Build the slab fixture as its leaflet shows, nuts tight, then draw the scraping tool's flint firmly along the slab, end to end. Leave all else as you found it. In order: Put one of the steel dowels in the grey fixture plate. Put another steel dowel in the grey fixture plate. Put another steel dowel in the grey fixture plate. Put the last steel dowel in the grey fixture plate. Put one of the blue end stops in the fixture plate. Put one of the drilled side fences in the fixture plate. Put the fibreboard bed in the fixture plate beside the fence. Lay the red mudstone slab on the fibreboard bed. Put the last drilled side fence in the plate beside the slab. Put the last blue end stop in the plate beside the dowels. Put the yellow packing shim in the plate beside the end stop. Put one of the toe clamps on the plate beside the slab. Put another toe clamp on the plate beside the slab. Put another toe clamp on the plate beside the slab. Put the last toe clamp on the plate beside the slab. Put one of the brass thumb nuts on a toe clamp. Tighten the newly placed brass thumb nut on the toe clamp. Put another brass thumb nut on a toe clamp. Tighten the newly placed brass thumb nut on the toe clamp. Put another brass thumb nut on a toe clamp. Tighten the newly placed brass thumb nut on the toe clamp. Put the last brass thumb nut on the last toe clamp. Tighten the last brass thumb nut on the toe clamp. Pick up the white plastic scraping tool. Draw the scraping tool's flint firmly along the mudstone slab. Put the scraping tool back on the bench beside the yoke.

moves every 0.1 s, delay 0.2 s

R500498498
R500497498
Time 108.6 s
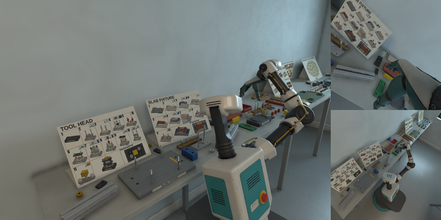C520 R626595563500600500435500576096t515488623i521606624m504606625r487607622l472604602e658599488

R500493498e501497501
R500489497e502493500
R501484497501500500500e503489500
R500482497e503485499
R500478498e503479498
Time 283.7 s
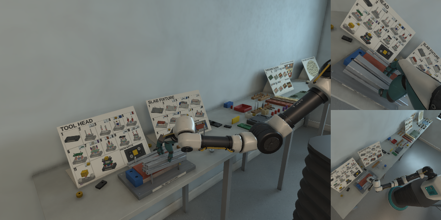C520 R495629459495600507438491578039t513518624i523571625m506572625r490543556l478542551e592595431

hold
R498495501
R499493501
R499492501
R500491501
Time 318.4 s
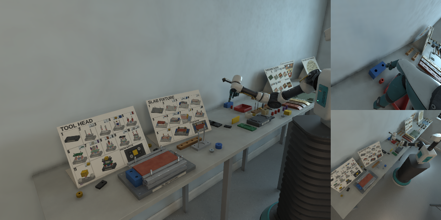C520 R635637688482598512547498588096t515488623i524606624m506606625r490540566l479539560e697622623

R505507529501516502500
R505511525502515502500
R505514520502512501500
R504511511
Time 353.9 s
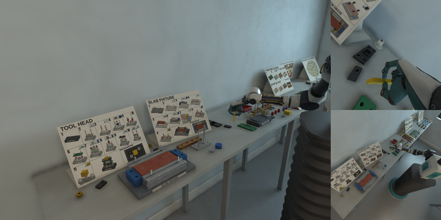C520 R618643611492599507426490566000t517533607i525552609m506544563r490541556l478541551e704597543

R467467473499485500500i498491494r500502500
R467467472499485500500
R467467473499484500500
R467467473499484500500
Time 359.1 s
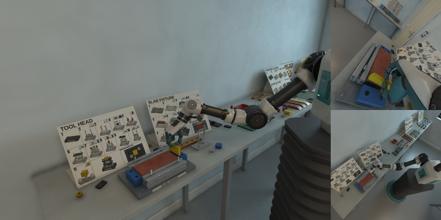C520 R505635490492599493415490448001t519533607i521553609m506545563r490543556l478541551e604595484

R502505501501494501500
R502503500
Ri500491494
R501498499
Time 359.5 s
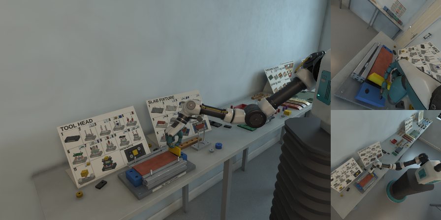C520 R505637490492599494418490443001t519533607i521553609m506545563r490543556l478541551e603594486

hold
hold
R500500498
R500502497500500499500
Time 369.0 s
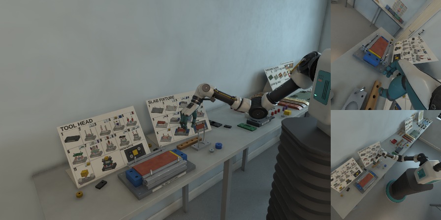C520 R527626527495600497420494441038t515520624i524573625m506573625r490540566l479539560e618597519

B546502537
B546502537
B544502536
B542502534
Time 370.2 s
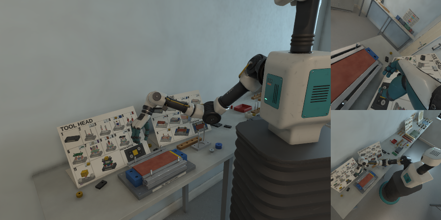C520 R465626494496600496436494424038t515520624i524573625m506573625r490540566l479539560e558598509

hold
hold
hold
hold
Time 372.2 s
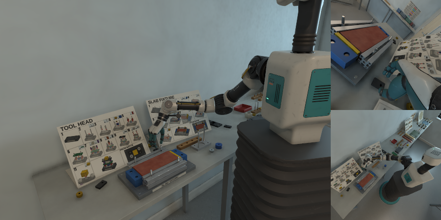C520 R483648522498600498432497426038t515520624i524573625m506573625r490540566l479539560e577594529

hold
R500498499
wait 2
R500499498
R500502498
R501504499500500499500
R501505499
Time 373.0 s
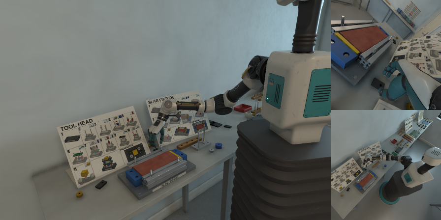C520 R483649522498600499432498426038t515520624i524573625m506573625r490540566l479539560e576594528

R501504499
R500505498
R500505499
R500505499500501500500
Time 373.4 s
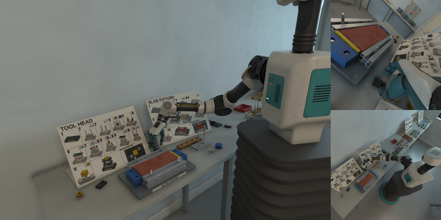C520 R483651522499600498432498426038t515520624i524573625m506573625r490540566l479539560e576595527

R501504499
R501504499
R501505499
R500504499
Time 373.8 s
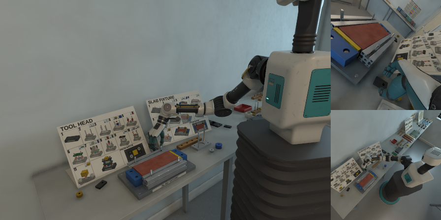C520 R483653522499600498432498427038t515520624i524573625m506573625r490540566l479539560e575595526

R500504499
R500504499
R501505499
R501505499
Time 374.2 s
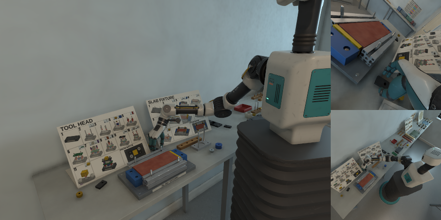C520 R483656522499600498432498427038t515520624i524573625m506573625r490540566l479539560e575596525

R501503499
hold
hold
R501499499t500505500i500496500m500495500
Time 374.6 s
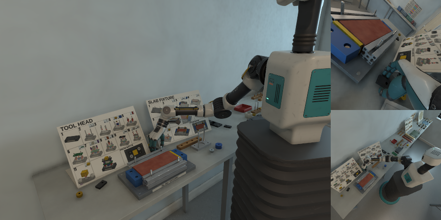C520 R483658522499600498432498427038t515520624i524573625m506573625r490540566l479539560e574597524

Ri500495500
Rt500505500m500495500
Rt500504500i500495500m500495500
Rt500504500i500495500m500495500
Rt500504500i500495500m500499500
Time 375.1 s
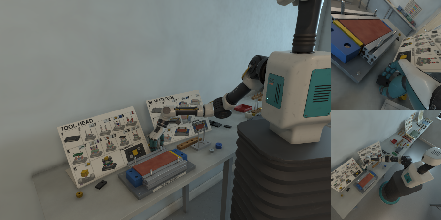C520 R483658522499600498432498427027t515526624i524568625m506568626r490540566l479539560e574597523

Rt500502500i500499500m500498499
Rt501507498i500498499m500496498r500500499l500500499
Rt501512497i499496499m500494498r500500497l501500497
Rt501513496i499494498m500493497
Rt501513496i499493498m500492497r500500497l501501497
Rt501513497r500500497l501500497
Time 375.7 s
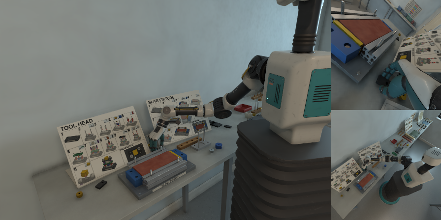C520 R483658522499600498432498427024t515527624i524566625m506566625r490540565l479539559e574597523

Rm500493498r500500497l500500498
Rr500500497l500500498
R500491498
R500477499r500501497l500501498
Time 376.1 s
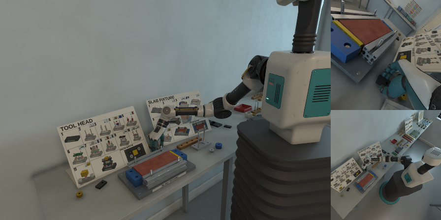C520 R483658522499600498432498427023t515527624i524565625m506565625r490540561l479539555e574597523

R500462499
R501451500
R501446498r499501498l500501498
R500445496
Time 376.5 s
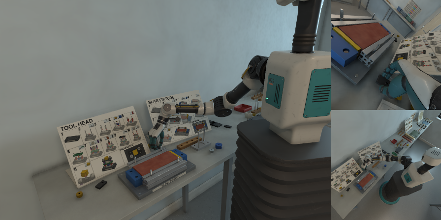C520 R483649522499600499432498427023t515527624i524565625m507566625r491541558l479540553e577593529

R495450489500501500500
R486460476500502500500r500502499
R479475464500503499500
R474487455500504499500
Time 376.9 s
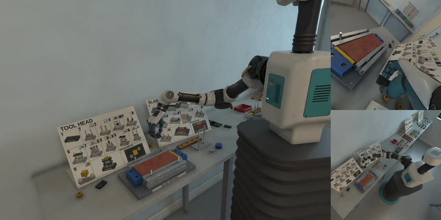C520 R482631521499600499431498427023t515527624i524565625m507566625r490542556l478541551e577587535

R473495452500504500500
R473498452500504500500
R473499453500504500500
R473498453500505500500
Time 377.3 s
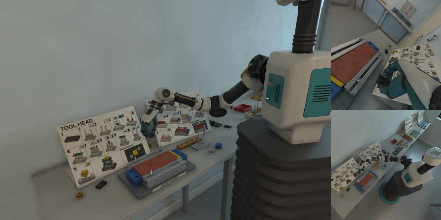C520 R473624502499600499427498431023t515527624i524565625m507566625r490543556l478541551e564598515

R474498454501504501500
R476498456501504501500
R480500461501503500500
R484503469500503500500
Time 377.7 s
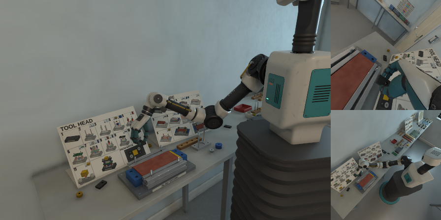C520 R464625486500600498424499435023t515527624i524565625m507566625r490543556l478541551e556601498

R489505479
R495503490500501501500
hold
hold
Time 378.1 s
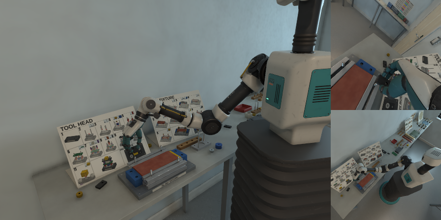C520 R457627472500600499421499438023t515527624i524565625m507566625r490543556l478541551e550600484

hold
hold
hold
R506505496500499500500
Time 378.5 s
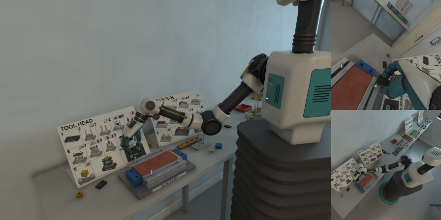C520 R457627473499600499421499438023t515527624i524565625m507566625r490543556l478541551e550601484

R510512493500498501500
R510515493
R505511496
R502506498
hold
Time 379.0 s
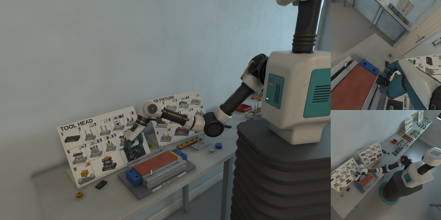C520 R459631471498600499422498437023t515527624i524565625m507566625r490543556l478541551e554603483

hold
hold
hold
hold
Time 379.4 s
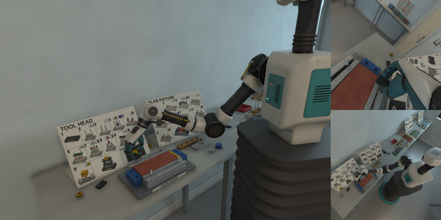C520 R459633471498600499422498437023t515527624i524565625m507566625r490543556l478541551e554604483

hold
R502498500
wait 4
R501500498
R501502498500499499500
R501504498
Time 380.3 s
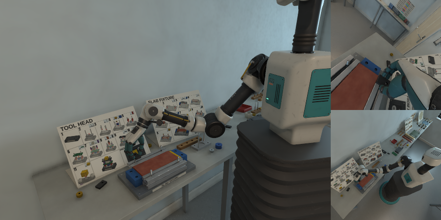C520 R460633471498600499422498437023t515527624i524565625m507566625r490543556l478541551e555604483

R501504499
R501504499
R502505499
R502504498
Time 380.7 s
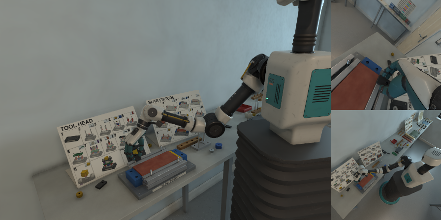C520 R460635471499600499423499436023t515527624i524565625m507566625r490543556l478541551e554603483

R502504498
R501504498
R501505498
R501505499t502514496i500495499m499493498
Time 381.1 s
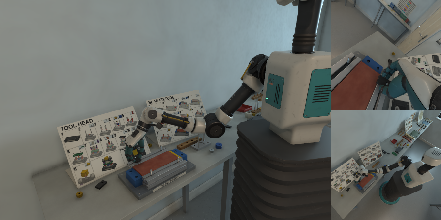C520 R460638471499600499423499436023t515527624i524565625m507566625r490543556l478541551e555604483

R502504499
R502504499
R501504498
R501502498
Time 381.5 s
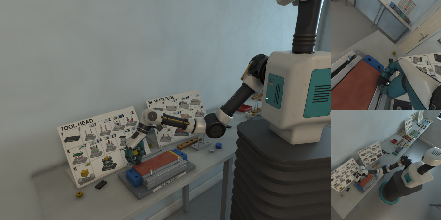C520 R460640471499600499423499436023t515528624i524566625m506566626r490543556l478541551e555604482

hold
hold
Rt501507499i499497500m500496499
Rt501500500i499500500m500499500
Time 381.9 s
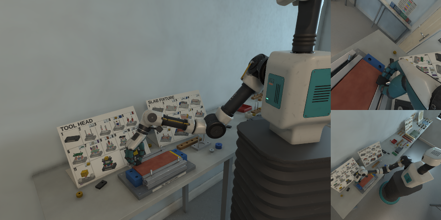C520 R460642471499600499423499436023t515527624i524566625m506566626r490543556l478541551e555604482

Rt500498500i500502500m500502500
Rt500496500i501504500m500504500
Rt500495500i501506500m500507500r500499502l500499501
Ri500505500m500505500r500496503l500498505
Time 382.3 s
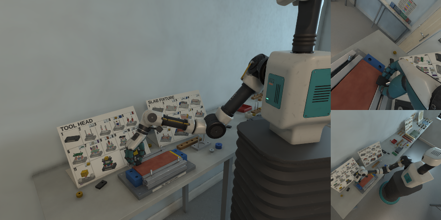C520 R460642470499600499423499436027t514525624i524567626m506567626r490543556l478541551e555604482

Rr500499505
R501499500t501500500m500500499r500499504
Rr500501505
Rr500499505l501500502
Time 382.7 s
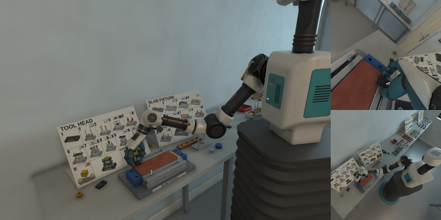C520 R460642470499600499423499436037t515521624i524573626m506572626r490541560l478539555e555604482

Ri500499500
Rr500500502
Rr500500501l500500502
R501495499t500498500i500502500m500502500
R500479500501502501500l500500502
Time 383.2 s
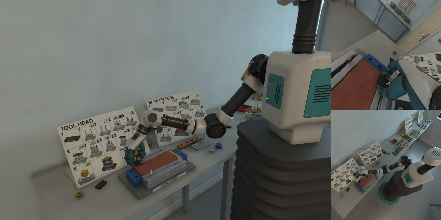C520 R460642471499600499423499436036t515521624i524572626m506572625r490540565l479539557e555604482

R499462502501505501500
R496463505500511500500
R493475508500516500500
R491485510500519500500
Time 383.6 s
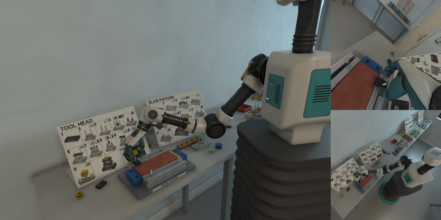C520 R459635471498600499421498439039t515520624i524574626m506574625r490540566l479539559e555604482

R490489510500520500500
R491491510500521500500
R492493509500519500500
R495494506501512501500
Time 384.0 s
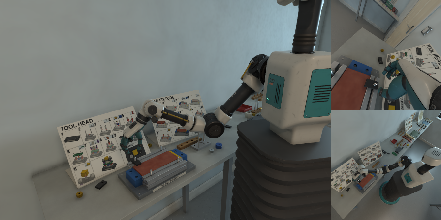C520 R455627475499600499407498463039t515520624i524574626m506574625r490540566l479539560e553603480

hold
R501498499
R502499499500500500500
hold
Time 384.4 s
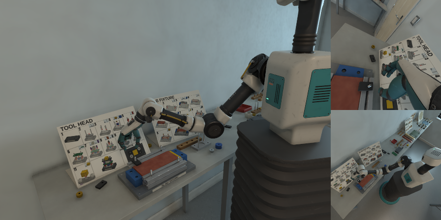C520 R453626478498600500403498476039t515520624i524574626m506574625r490540566l479539560e552602479

R501498499
B501502499
B506509495
B512519490
